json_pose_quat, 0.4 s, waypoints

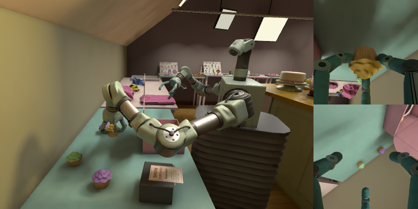R 462 -219 191, 44 63 -64, 25 60 76, 100, tips 0 -58 146, 50 29 147, -50 29 147. L 606 311 117, 30 -39 -87, 43 87 -25, 52, tips 0 33 146, 30 -17 146, -30 -17 146. Base. Camera 204 961 480, 26 -92 -30, -96 -28 4
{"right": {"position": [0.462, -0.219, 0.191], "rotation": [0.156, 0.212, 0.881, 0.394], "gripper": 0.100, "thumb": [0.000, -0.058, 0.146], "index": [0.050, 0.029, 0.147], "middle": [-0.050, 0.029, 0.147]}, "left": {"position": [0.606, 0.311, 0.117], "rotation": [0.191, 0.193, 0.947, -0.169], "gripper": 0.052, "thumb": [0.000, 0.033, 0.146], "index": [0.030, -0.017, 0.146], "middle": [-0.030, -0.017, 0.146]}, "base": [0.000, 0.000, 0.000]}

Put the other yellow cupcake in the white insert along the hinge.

{"right": {"index": [0.051, 0.029, 0.147], "middle": [-0.051, 0.029, 0.147]}, "left": {"position": [0.604, 0.312, 0.176], "rotation": [0.224, 0.005, 0.966, -0.130], "gripper": 0.037, "thumb": [0.000, 0.028, 0.144], "index": [0.023, -0.013, 0.144], "middle": [-0.021, -0.012, 0.144]}}
